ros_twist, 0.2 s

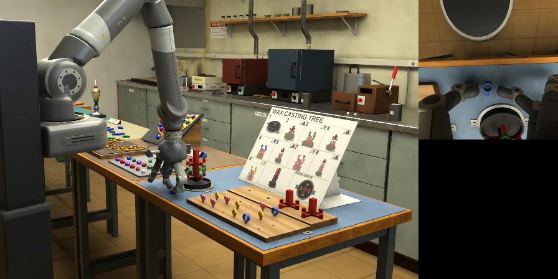R 453 -16 0, 0 0 -100, 29 96 0, 33, tips 0 -29 158, 30 123 159, 0 27 160, -30 125 157. Base. Camera -616 -1223 480, 71 68 -19, 70 -72 1

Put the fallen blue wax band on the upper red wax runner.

twist: {linear: {x: 0.001, y: 0.000, z: -0.033}, angular: {x: 0.00, y: 0.00, z: 0.00}}
gripper: {position: 0.032}
thumb: {thumb_x: 0.000, thumb_y: 0.000, thumb_z: 0.000}
index: {index_x: 0.000, index_y: 0.000, index_z: 0.000}
middle: {middle_x: 0.000, middle_y: 0.000, middle_z: 0.000}
ring: {ring_x: 0.000, ring_y: 0.000, ring_z: 0.000}
cmd_vel: {linear: {x: 0.000, y: 0.000}, angular: {z: 0.00}}
